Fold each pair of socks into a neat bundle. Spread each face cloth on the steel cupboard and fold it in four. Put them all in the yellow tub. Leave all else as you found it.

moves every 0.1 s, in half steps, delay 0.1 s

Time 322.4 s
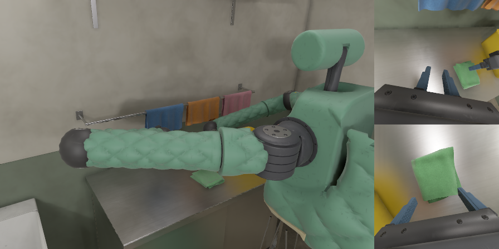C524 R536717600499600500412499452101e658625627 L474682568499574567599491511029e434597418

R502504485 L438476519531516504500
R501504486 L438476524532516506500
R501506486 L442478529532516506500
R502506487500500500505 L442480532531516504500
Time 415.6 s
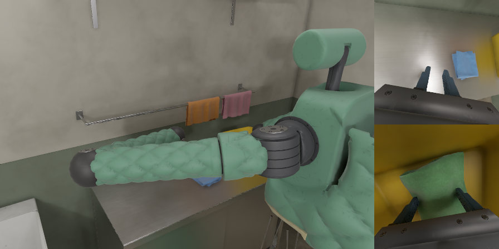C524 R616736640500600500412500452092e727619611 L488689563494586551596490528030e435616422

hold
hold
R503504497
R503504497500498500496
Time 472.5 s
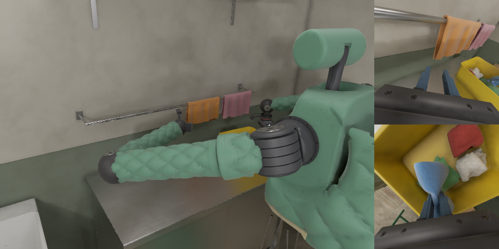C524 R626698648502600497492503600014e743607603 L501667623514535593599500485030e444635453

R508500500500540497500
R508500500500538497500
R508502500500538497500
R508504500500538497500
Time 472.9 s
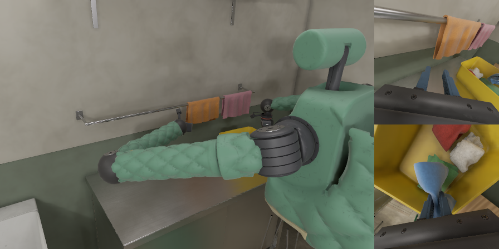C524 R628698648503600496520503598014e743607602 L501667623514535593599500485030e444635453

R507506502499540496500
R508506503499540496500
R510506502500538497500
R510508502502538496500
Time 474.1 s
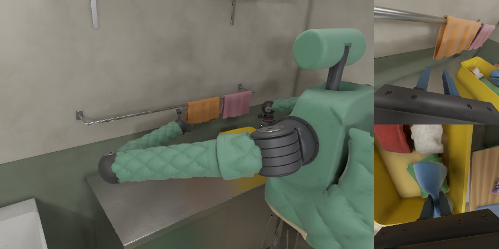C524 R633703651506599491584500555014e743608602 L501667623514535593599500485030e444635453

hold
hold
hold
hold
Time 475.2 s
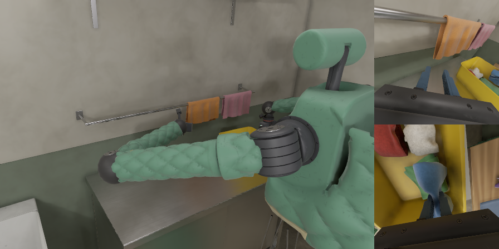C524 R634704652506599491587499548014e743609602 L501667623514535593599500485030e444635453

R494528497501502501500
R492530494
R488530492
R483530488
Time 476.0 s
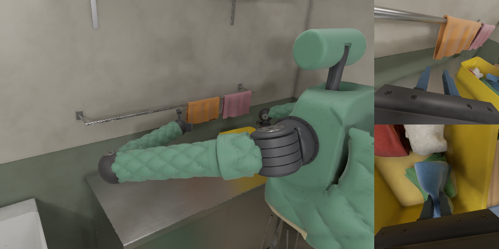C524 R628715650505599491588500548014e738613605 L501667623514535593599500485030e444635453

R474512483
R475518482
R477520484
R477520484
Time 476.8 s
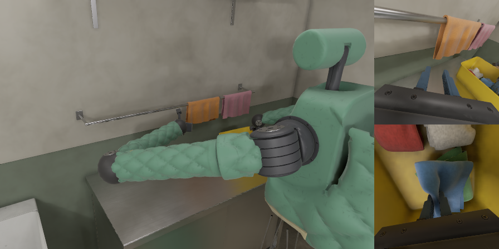C524 R617723643505599491588500548014e728619611 L501667623514535593599500485030e444635453

R477520484
R477522484
R475522485
R474520483
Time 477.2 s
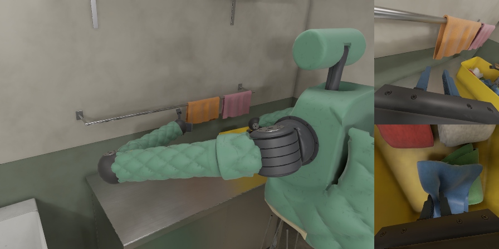C524 R612727641505599491588499548014e725621612 L501667623514535593599500485030e444635453

R477518484
R477518484
R477518484
R482514487
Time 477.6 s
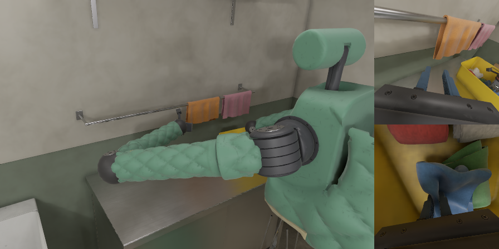C524 R606731637506599491588499548014e719625614 L501667623514535593599500485030e444635453

R488510490
R493506493
hold
hold
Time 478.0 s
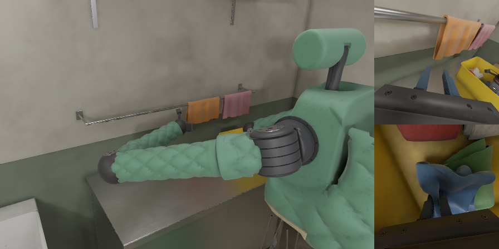C524 R604732636506599492588499548014e718626614 L501667623514535593599500485030e444635454

hold
R502502496500500500512
R502500496500500500526
R502498496e464510514
R503498497499500501520
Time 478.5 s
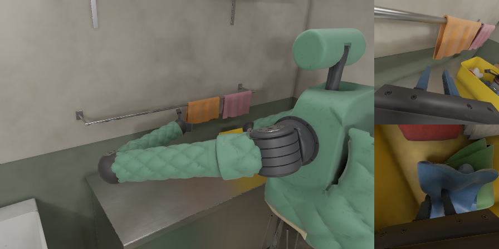C524 R604732636506599492588499548036e718626614 L501667623514535593599500485030e444635453

R503496497
R503494497500500500516
R500492497
R500492497500500500508
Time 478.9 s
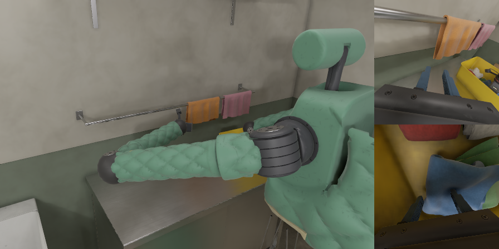C524 R604731636506599491588499548073e718624615 L501667623514535593599500485030e444635453

R500490497
R500488497
R500492497
hold
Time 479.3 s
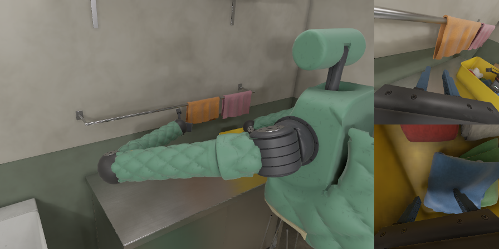C524 R604729636506599491588499548080e719624614 L501667623514535593599500485030e444635453

hold
R500490497
R500478497
R501460499
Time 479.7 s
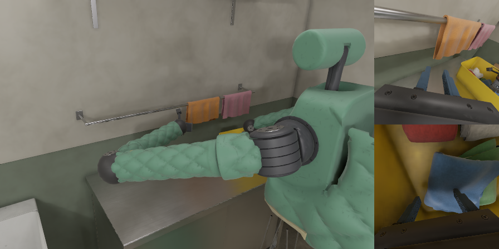C524 R604726636505599491588499548081e719623614 L501667623514535593599500485030e444635453

R504446499
R506436500
R507432502501500499494
R508432503e480486513
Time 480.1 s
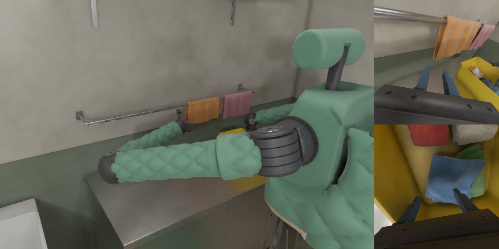C524 R605715637505599491588499548081e722620614 L501667623514535593599500485030e444635453

R511432506500500500489
R512436508
R514440509
R511456506
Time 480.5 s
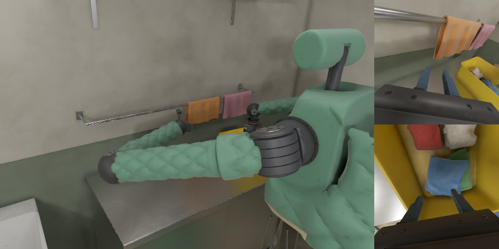C524 R607701638505600492588499548070e726614612 L501667623514535593599500485030e444635453

R507470502
R503486500
hold
hold
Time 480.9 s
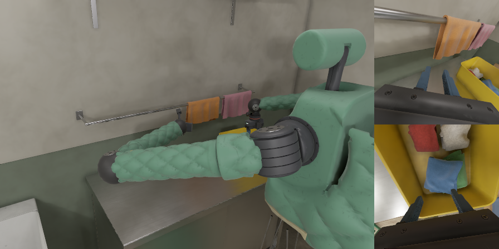C524 R608696640505600492588499548070e729612611 L501667623514535593599500485030e444635453

hold
R499496499503498503500
R496488501507496507495
R493478507512492513500
R490470512516486520491
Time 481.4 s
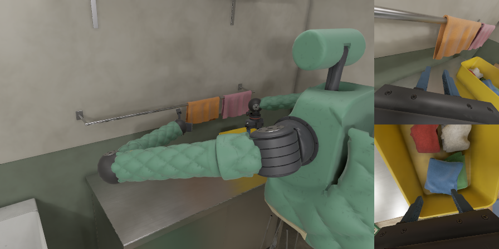C524 R608694640502600495587501550066e731611610 L501667623514535593599500485030e444635453

R485464516519484523500
R484466518520484525495
R482466519520484525500
R482468519520484525496
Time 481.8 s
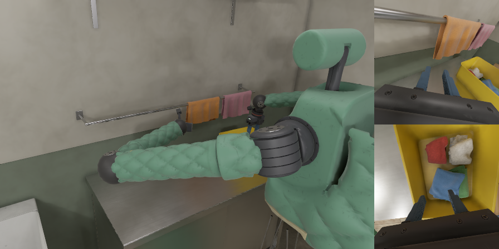C524 R604687644485599507579508560056e738608606 L501667623514535593599500485030e444635453

R481468520520484525500
R482470522520484525497
R482474519519484526500
R481474520519484526500
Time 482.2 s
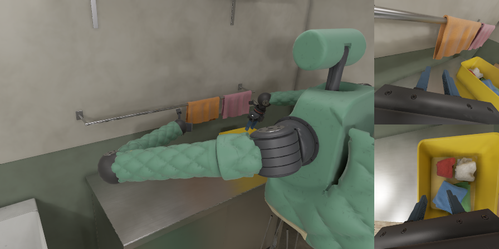C524 R601681649468593517571512569049e742607603 L501667623514535593599500485030e444635453

R482476522520484525500
R481476523522484526495
R479476525522484526500
R479478525520484525500
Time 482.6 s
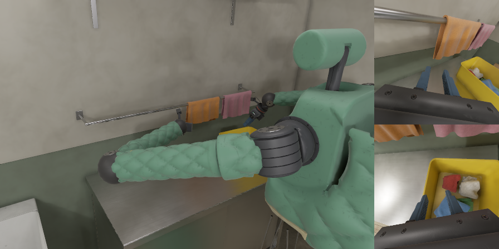C524 R596675655447581525558513580044e747606599 L501667623514535593599500485030e444635453

R479478525520484525500e471514522
R478478526520484525494e468514524
R476480527522484526500e465516527
R476484525519484526500e464522528
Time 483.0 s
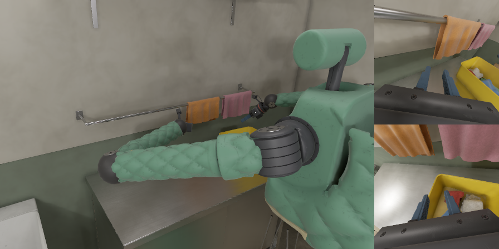C524 R591670661430565528546511588038e748605598 L501667623514535593599500485030e444635453

R476484525519484526500
R476482525520484525495
R479486522518486522500
R481488518513490518500
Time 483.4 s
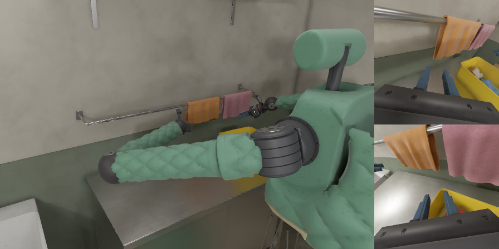C524 R587668667417549527534506594033e748606599 L501667623514535593599500485030e444635453

R484490515514492515500
R487492512511494512500
R491496505508496509500
R496496501505496506500
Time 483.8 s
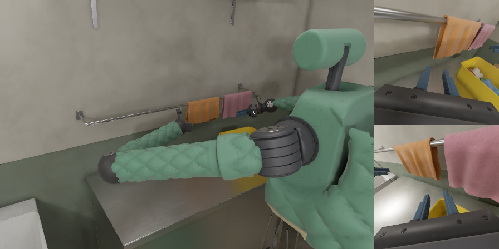C524 R584666671411537525528501596033e746610600 L501667623514535593599500485030e444635453

hold
hold
R499500496
R499500496
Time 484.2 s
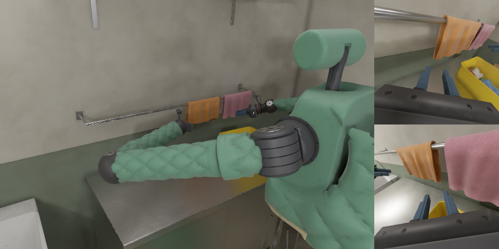C524 R583665672409534524526500597033e746613600 L501667623514535593599500485030e444635453

hold
R500498494
hold
hold
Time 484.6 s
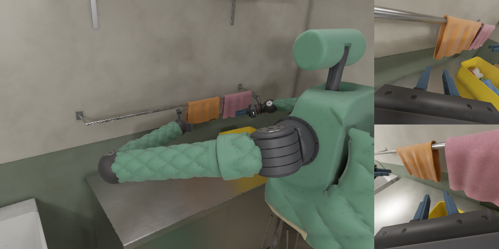C524 R583665672409534524526500597033e746613600 L501667623514535593599500485030e444635453

R499500496
R496500498 L504502499
R493500498 L504502502
R487500498 L507504507
R480502499 L509506513500500500504
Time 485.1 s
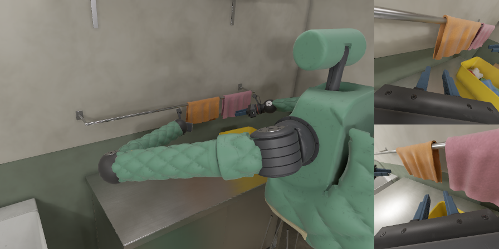C524 R582666672409534524526500597033e744613601 L502667624514535593599500485030e445635455

R472504502 L513508520
R465506503 L516508526
R460504504 L517508530501502499500
R459506503 L517510533501502499508
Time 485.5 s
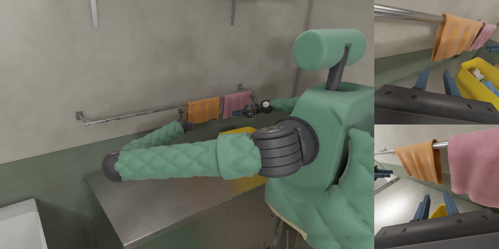C524 R576667673409534524526500597033e740614603 L504668629514535593599500484034e447636459

R455508501 L516512535
R456506503500500500503 L516512535
R456506503 L514512536
R457508501 L513512534
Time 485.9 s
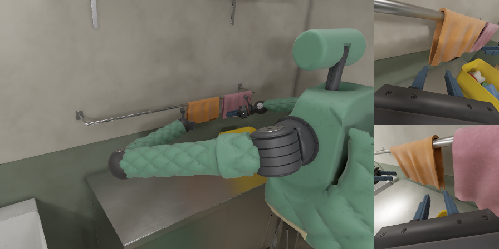C524 R567669675409534524525500597034e731616609 L507671638516534593599500483042e451639468

R456510503 L513514534
R459510505 L509516536e533492568
R459510503 L507516531e531490564
R463508501 L506512524e529490558
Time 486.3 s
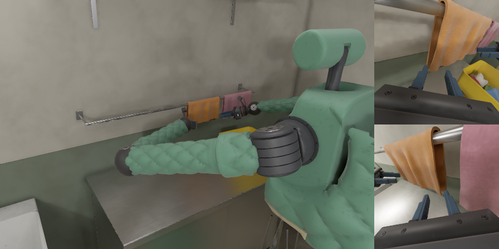C524 R559672677409534523525501597036e725617613 L509673646515534593599500484042e454639474

R468506497 L508512517e528492553
R476502498 L507508510e525492548
R482500495 L507506505e521488543
R488498492 L506504500
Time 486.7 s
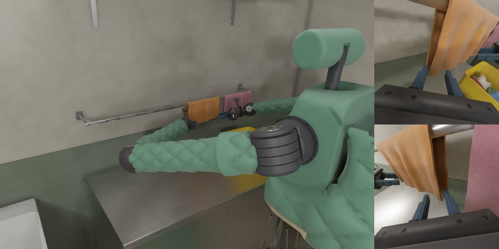C524 R553674678409534524525501597036e719618615 L509675651515534593599500484042e457640479

R493498493 L504504499
hold
hold
hold
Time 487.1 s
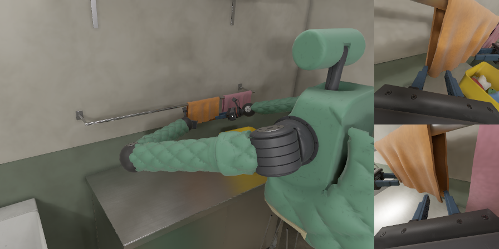C524 R552674679409534524525501597036e718618616 L509675652515534593599500484042e457639479

R495494491501500499482 L503504497500500500479
R493494493503500500465 L503504500500500500460
L504502502500500500464
R493496493 L504502502
hold
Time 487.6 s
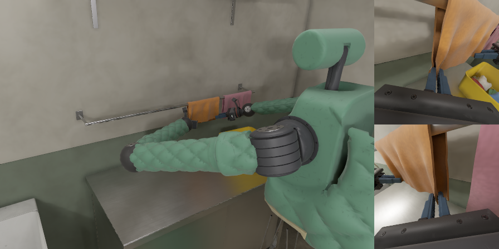C524 R551675679409533524525500597003e718619616 L510675652515534593599500484004e457640480

R495494491 L503504497
hold
hold
hold
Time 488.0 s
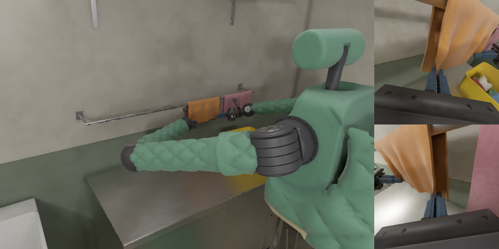C524 R551674679409533524525500597003e718619616 L510675653515534593599500484004e458640481

hold
hold
hold
hold
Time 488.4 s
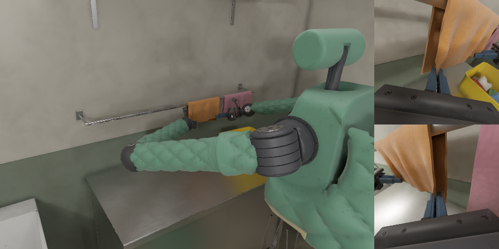C524 R551674679409533524525500597003e718619616 L510675653515534593599500484004e458640481

hold
hold
hold
hold
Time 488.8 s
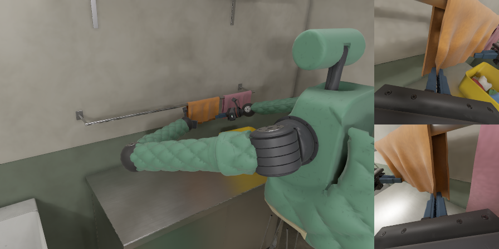C524 R551674679409533524525500597003e718619616 L510675653515534593599500484004e458640481

hold
hold
hold
hold
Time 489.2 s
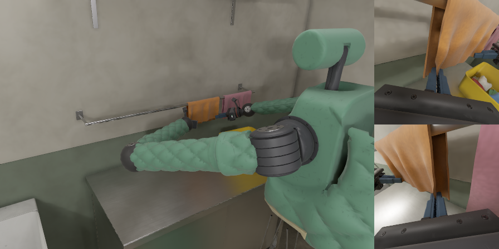C524 R551674679409533524525500597003e718619616 L510675653515534593599500484004e458640481

hold
hold
hold
hold
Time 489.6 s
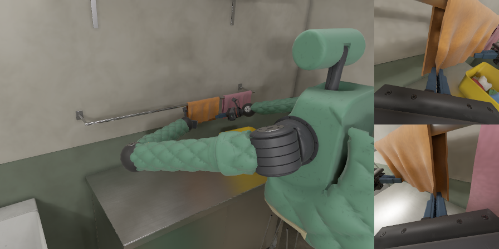C524 R551674679409533524525500597003e718619616 L510675653515534593599500484004e458640481

hold
hold
hold
hold
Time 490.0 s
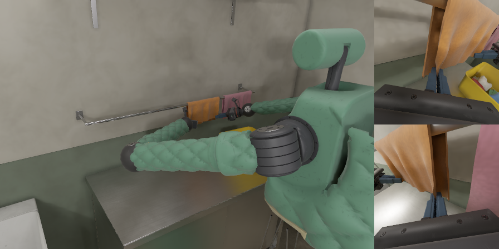C524 R551674679409533524525500597003e718619616 L510675653515534593599500484004e458640481

hold
hold
hold
hold
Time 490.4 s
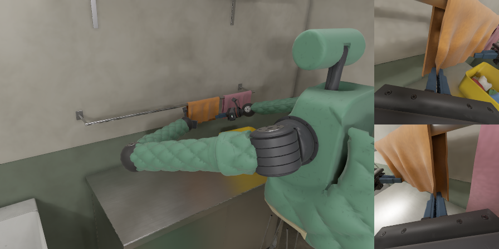C524 R551674679409533524525500597003e718619616 L510675653515534593599500484004e458640481

hold
hold
hold
R498492486496500496500 L507500490494500497500
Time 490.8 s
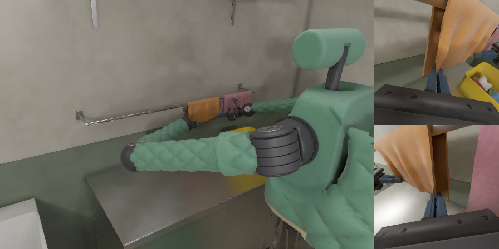C524 R551674679409533524525500597003e718619616 L510675653515534593599500484004e458640481

R504488478492500494500 L512496483492500494500
R511482468486502488500 L518488472485500489500
R519480458479502484500e477484513 L526484460476500486500
R523472454474502481500 L529478452471500483500
